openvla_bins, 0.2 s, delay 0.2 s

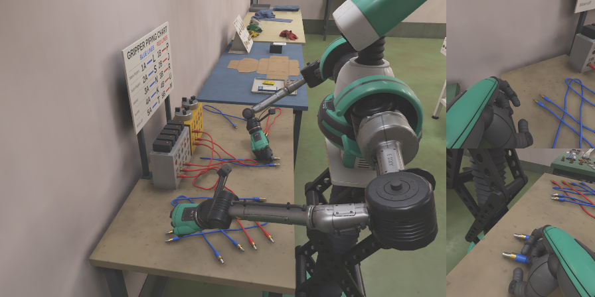R 217 45 1476, 49 77 40, -7 49 -87, 13, tips 17 27 107, 18 67 108, 6 43 74, -10 40 66, -21 39 60. L -79 198 893, 10 48 87, 98 11 -17, 13, tips 18 -27 106, 17 -67 108, 6 -43 74, -10 -40 66, -22 -39 59. Base. Camera 818, 0 -85 -53

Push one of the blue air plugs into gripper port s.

128 128 128 129 126 127 34 128 128 128 128 128 128 128 128 128 128 128 128 128 128 128 128 128 128 128 128 128 36 128 128 128 128 128 128 128 128 128 128 128 128 128 128 128 128 128 128
